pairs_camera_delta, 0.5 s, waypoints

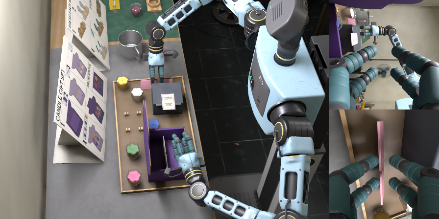R -34 -125 2155, 1 85 53, 10 52 -85, 13, tips 19 -15 131, 19 15 131, -19 15 131, -19 -14 131. L 52 103 1771, -29 -76 58, 2 -62 -79, 19, tips 19 18 131, 19 -18 131, -19 -18 131, -19 18 131. Base. Camera 1663, 2 -62 -79

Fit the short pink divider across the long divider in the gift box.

R: position x=+0 y=+2 z=+5 rotation rx=+0.2 ry=+0.0 rz=+0.0 grip=-9 thumb thumb_x=+0 thumb_y=+5 thumb_z=+0 index index_x=+0 index_y=-5 index_z=+0 middle middle_x=+0 middle_y=-4 middle_z=+0 ring ring_x=+0 ring_y=+4 ring_z=+0 | L: position x=+0 y=+0 z=+0 grip=+1 thumb thumb_x=+0 thumb_y=+0 thumb_z=+0 index index_x=+0 index_y=+0 index_z=+0 middle middle_x=+0 middle_y=+0 middle_z=+0 ring ring_x=+0 ring_y=+0 ring_z=+0 | base forward=+0 left=+0 turn_left=+0.0
